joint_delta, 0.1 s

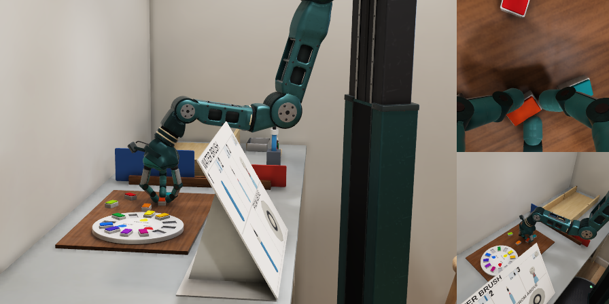R joints 2 9 91 1 -64 160, 488 -40 31, -5 -20 -98, -97 -24 10, 19, tips 0 -18 152, 14 8 151, -16 9 152. Torso joints 731. Camera 887 1880 567, -28 -94 -21, -96 29 1

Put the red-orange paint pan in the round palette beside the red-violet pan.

R500500499500501500481t500508497i491495496m510494496
